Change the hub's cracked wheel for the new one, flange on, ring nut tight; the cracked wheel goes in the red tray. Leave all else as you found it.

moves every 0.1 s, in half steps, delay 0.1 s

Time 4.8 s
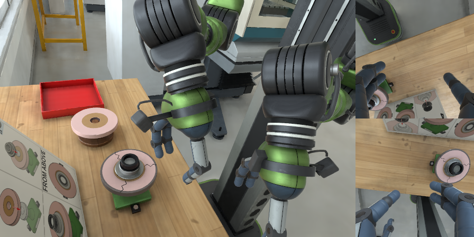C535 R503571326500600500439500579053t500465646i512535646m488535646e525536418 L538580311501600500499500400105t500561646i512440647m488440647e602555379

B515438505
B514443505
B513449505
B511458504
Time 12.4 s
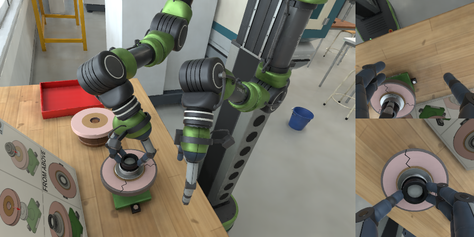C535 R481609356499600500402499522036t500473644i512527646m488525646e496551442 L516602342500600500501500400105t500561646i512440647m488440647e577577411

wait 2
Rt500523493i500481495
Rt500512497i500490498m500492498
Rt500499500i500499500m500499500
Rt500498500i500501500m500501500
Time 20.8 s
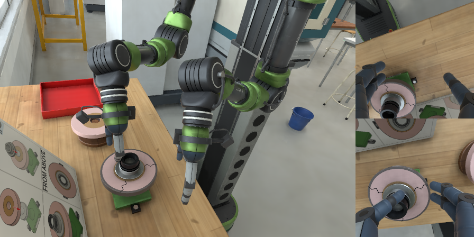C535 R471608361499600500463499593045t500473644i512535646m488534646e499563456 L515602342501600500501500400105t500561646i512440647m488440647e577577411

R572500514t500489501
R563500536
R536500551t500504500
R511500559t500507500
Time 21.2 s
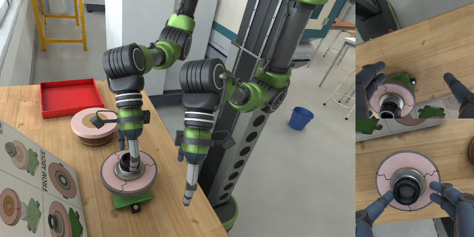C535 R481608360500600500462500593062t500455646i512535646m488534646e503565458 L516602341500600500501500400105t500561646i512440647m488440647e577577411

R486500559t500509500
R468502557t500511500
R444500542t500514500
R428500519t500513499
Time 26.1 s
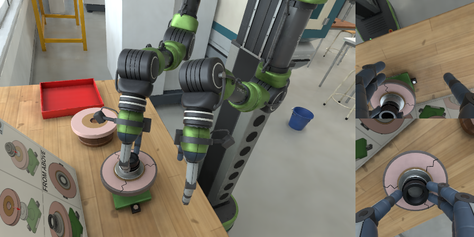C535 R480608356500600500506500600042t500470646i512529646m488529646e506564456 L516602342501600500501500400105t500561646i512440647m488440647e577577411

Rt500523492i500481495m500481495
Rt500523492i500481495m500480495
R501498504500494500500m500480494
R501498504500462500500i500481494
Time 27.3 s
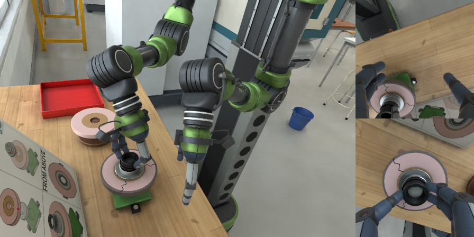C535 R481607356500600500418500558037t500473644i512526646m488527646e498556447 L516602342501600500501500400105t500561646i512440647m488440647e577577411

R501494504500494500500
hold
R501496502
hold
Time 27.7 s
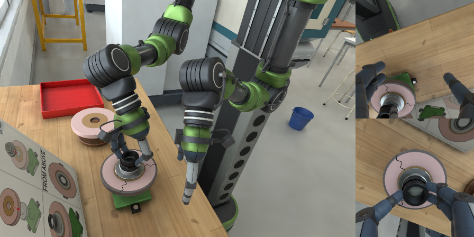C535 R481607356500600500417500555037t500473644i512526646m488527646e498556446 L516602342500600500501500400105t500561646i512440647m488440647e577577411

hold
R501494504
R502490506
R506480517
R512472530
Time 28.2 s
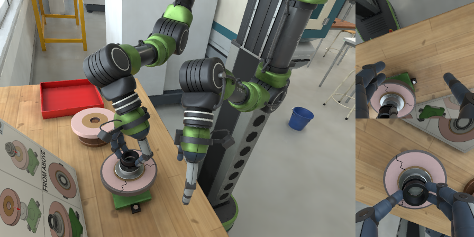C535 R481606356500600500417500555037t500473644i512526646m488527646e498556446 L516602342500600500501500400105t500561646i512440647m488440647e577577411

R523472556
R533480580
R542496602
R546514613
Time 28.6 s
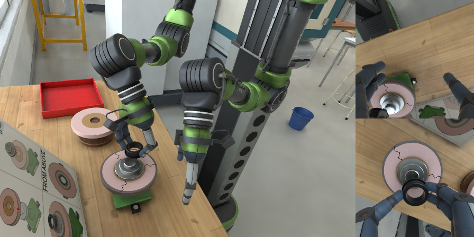C535 R483603363500600500417500555037t500473644i512526646m488527646e500561452 L516602342500600500501500400105t500561646i512440647m488440647e577577411

R546534613
R544554608500502500500
R540574594
R535592581
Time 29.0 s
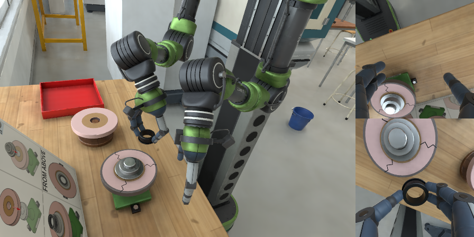C535 R490607380500600500417500556036t500473644i512526646m488527646e506570468 L516602342500600500501500400105t500561646i512440647m488440647e577577411

R528604565
R520610548
R513602532
R508586518
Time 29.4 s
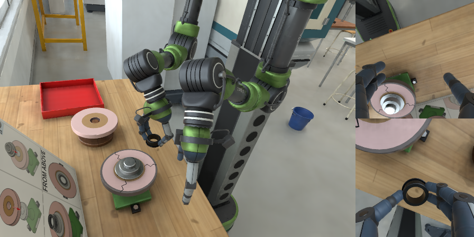C535 R494623391500600500417500556036t500473644i512526646m488527646e511575481 L516602342500600500501500400105t500561646i512440647m488440647e577577411

R503562509
R502544506t500516496i500485496m500485496
Rt500506499i500495499m500495499
Rt500499500i500501500m500501500
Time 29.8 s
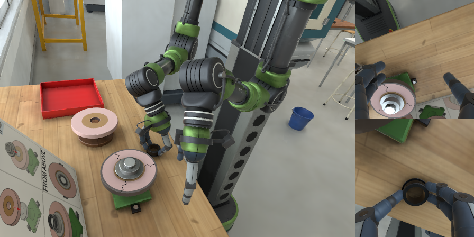C535 R495635393500600500417500556037t500473644i512526646m488527646e512576484 L516602342501600500501500400105t500561646i512440647m488440647e577577411

Rt500498500i500502500m500502500
Rt500497499i500504500m500503500
Rt500497500i500504500m500504500
R501500502t500495500i500506500m500505500
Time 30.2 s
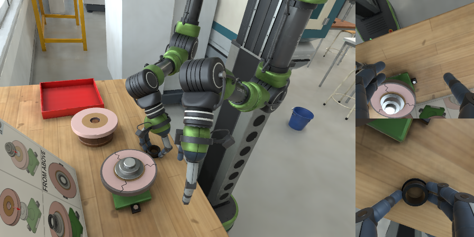C535 R495636393500600500417500556042t500470645i512529646m488529646e512576484 L516602342500600500501500400105t500561646i512440647m488440647e577577411

Rt500496501m500505500
Rm500505500
hold
hold
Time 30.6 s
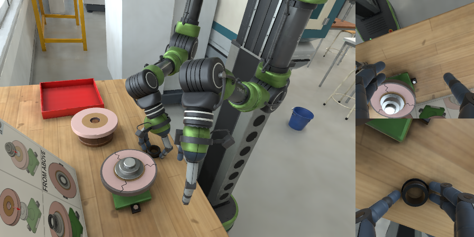C535 R495636393500600500417500556052t500465645i512534646m488534646e512576484 L516602342500600500501500400105t500561646i512440647m488440647e577577411

hold
Rm500500501
hold
R503488501500502500500t500495500i500505500m500504500
R503466501m500505500
R499438498500506500500
R495410491500510500500m500502500
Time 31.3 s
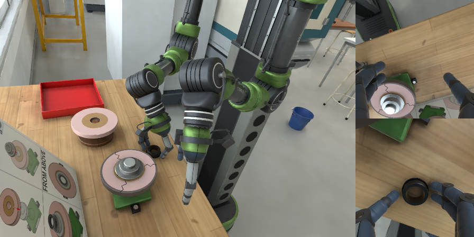C535 R495635393500600500418500557059t500462645i512537646m488538647e512576484 L516602342500600500501500400105t500561646i512440647m488440647e577577411

R489396474500514500500
R481390454500516500500
R473398431500518500500
R465410415500518500500
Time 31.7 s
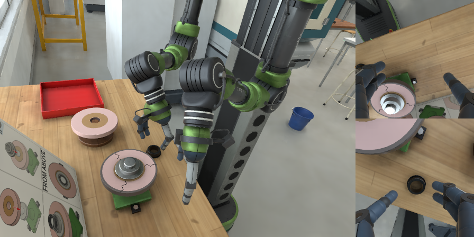C535 R494620390500600500421500562062t500460645i512539646m488539647e511575481 L516602342500600500501500400105t500561646i512440647m488440647e577577411

R459428402500518500500
R456442392500518500500
R455460390500518500500
R457478396500516500500
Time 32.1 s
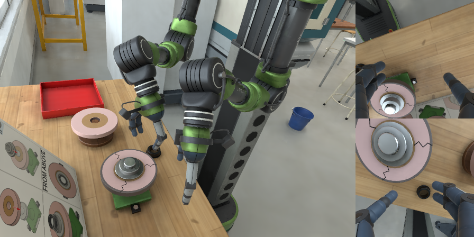C535 R488607375500600500428500569062t500460645i512539646m488539647e506569466 L516602342501600500501500400105t500561646i512440647m488440647e577577411

R462494411500514500500
R471504432498510501500
R481508456498508501500
R491506478
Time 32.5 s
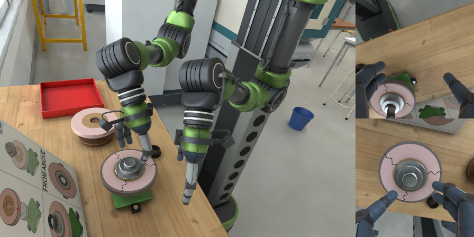C535 R482605359500600501434499575062t500460645i512539646m488539647e501561452 L516602342501600500501500400105t500561646i512440647m488440647e577577411

hold
hold
hold
hold
R501500502
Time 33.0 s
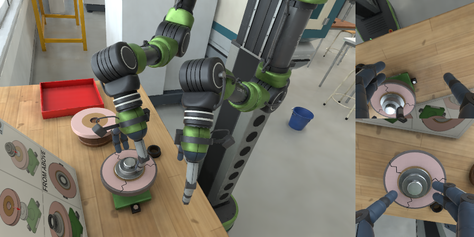C535 R481606356500600500435500576062t500460645i512539646m488539647e500559450 L516602342500600500501500400105t500561646i512440647m488440647e577577411

R501502502
R501516504
R503528503
R503538503t500504500i500497500m500497500
R501538504t500502500i500498500
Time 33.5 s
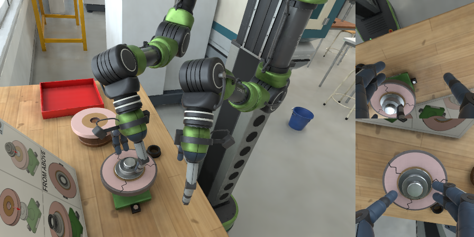C535 R481609356500600500435500576062t500460645i512539646m488539647e500559450 L516602342500600500501500400105t500561646i512440647m488440647e577577411

R501526502t500506500i500496500m500496500
Rt500499500i500500501m500499500
Rt500499500
Rt500504500i500496500m500496500
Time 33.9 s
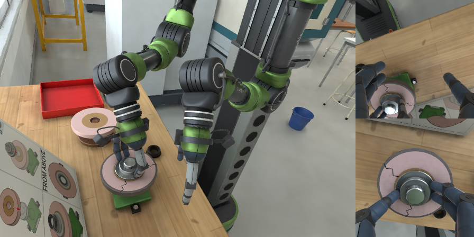C535 R481613356500600500435500576055t500464645i512536646m488537647e500559450 L516602342500600500501500400105t500561646i512440647m488440647e577577411

Ri500495500m500490500
Rm500495500
Rt500500501i500495500m500495500
Ri500499500m500501500
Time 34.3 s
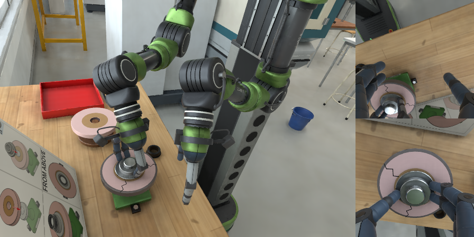C535 R481613356500600500435500576050t500466646i512533647m488532647e500559450 L516602342500600500501500400105t500561646i512440647m488440647e577577411

Rt500509498i500494499m500493499
Rt500520494i500487497m500485496
Rt500527490i500481495m500479494
R501500504t500525492m500480495
Ri500480495m500479495
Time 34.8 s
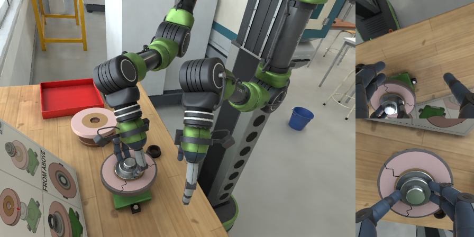C535 R481613356500600501435500576046t500469645i512532646m488531646e500559450 L516602342500600500501500400105t500561646i512440647m488440647e577577411

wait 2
R501484504
R501468504
R501450502
R499442504
R501448516
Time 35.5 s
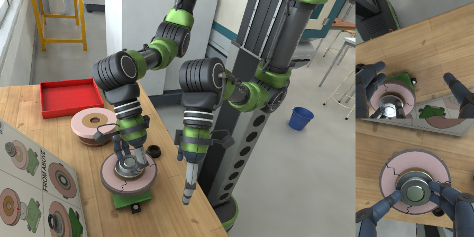C535 R481610356500600501435500576046t500469645i512532646m488531646e500559450 L516602342501600500501500400105t500561646i512440647m488440647e577577411

R502460533
R506480561
R507496586
R510514608
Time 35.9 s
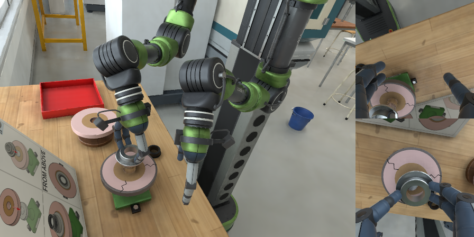C535 R481604360500600500435500576046t500469645i512532646m488531646e500561453 L516602342500600500501500400105t500561646i512440647m488440647e577577411

R511528623
R512540631500502500500
R512546633
R512550631
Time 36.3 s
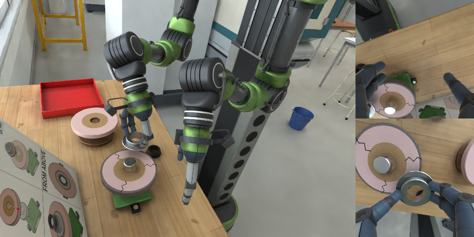C535 R482607377500600500435500576046t500469645i512532646m488531646e505570469 L516602342500600500501500400105t500561646i512440647m488440647e577577411

R511554629
R510558627
R512562625
R510566619
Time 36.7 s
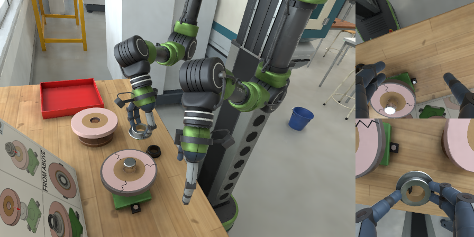C535 R483616398500600499436501577046t500469645i512532646m488531646e511576487 L516602342500600500501500400105t500561646i512440647m488440647e577577411

R510570613
R509568592
R508564569
R506552542
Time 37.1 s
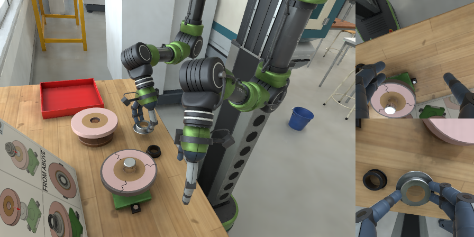C535 R484627416500600500436501577046t500469645i512532646m488531646e519578502 L516602342500600500501500400105t500561646i512440647m488440647e577577411

R503540522t500518495i500485497m500484496
Rt500506499i500495499m500494499
R501510504500502500500t500499500i500501500m500501500
Rt500498500i500502500m500502500
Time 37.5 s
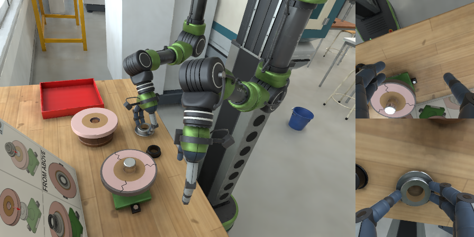C535 R484635421500600500436500577046t500468645i512532646m488532646e522578506 L516602342501600500501500400105t500561646i512440647m488440647e577577411

Rt500497500i500503500m500504500
R503502501500500500500t500497500i500504500m500505500
Rt500494500i500507500m500507500
Ri500507500m500507500
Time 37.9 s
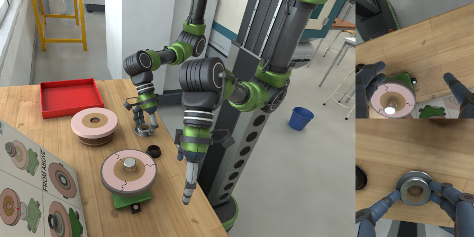C535 R484635421500600500437500577052t500465645i512534646m488534646e522578506 L516602342500600500501500400105t500561646i512440647m488440647e577577411

Ri500507501m500507501
Ri500505501
Ri500501501
Rt500500501i500498500m500499500
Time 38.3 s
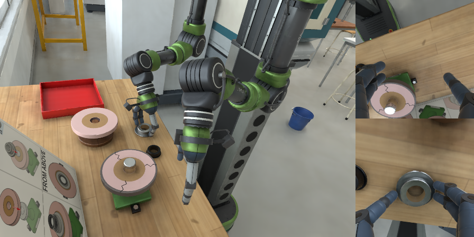C535 R484635421500600500436500577064t500460645i512542647m488541647e522578506 L516602342501600500501500400105t500561646i512440647m488440647e577577411

Rm500497500
hold
Ri500498500
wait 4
R500500500m500499499
hold
Ri500499499m500499499
hold
Ri500499499
R503500501i500499500m500501501
hold
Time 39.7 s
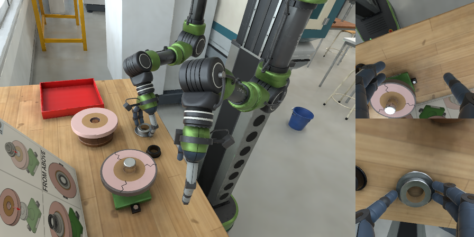C535 R484635421500600500436500577061t500460646i512539646m488539646e522578506 L516602342501600500501500400105t500561646i512440647m488440647e577577411

R503490501t500492500i500508501m500510501
R503472501500502500500t500483500i500517501m500521500
R498446494500506500500t500479500i500521500m500525499
R494422481501514497500m500515499
R484410459501520497500m500505499
